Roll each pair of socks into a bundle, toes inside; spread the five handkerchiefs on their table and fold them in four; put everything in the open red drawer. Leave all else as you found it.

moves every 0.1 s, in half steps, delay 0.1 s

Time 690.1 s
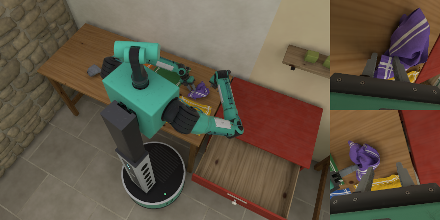C559 R581864514497597524579517441050e589819408 L542897535544587477577450460035e435807548

hold
hold
hold
L500498496496500493497
L502498495493500486494e488512495
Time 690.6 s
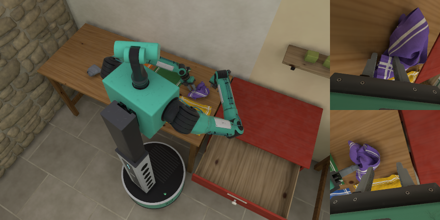C559 R581864514497597524579517441050e589819408 L543897534545586477577450460035e435807548

L503496496491500482500
L503496496492500484494
L500498496495500491500
L497500499498500496492
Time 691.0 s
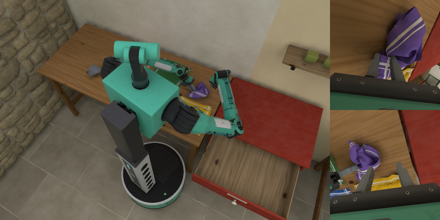C559 R581864514497597524579517441050e589819408 L543897534554579472571439464023e431810547

L496502500
L496502500500500500495
L496502500
L494502501502500499497
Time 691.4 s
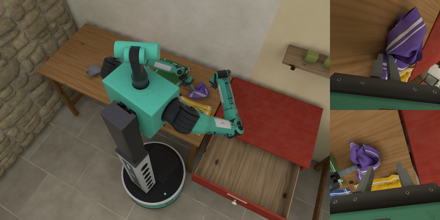C559 R581864514497597524579517441050e589819408 L543898534555579471570438464010e430811546

L494502501
L496502500500500500495
L496502500
hold
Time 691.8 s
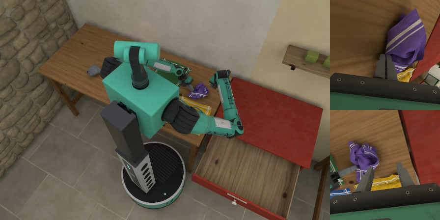C559 R581864514497597524579517441050e589819408 L542899535555579472570438464002e430811546

L497500499
hold
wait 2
R501496497497506508500 L500484496
R503494496495514516500 L504470494
